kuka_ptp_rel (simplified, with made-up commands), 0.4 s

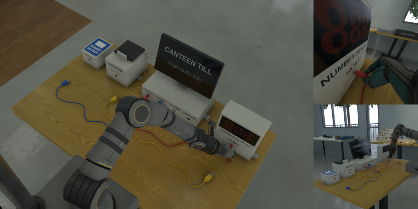R joints -9 64 -37 92 55 -5 47, 583 -252 786, 57 0 -82, -1 -100 -1, 0, tips 7 41 100, 15 42 104, 5 38 53. Torso joints 533. Base. Camera -124 -334 1913, 51 32 -80, 58 -82 4

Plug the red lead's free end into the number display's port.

PTP_REL {A1 10.13, A2 -5.53, A3 12.62, A4 4.70, A5 -10.82, A6 -11.47, A7 4.32}
GRIP(13.8)
SET_thumb({thumb_x -0.6, thumb_y -23.9, thumb_z 7.2})
SET_index({index_x -3.6, index_y 26.0, index_z 7.0})
SET_middle({middle_x 0.0, middle_y -0.1, middle_z 5.0})
SET_base({forward 0.0, left 0.1, turn_left 0.05})
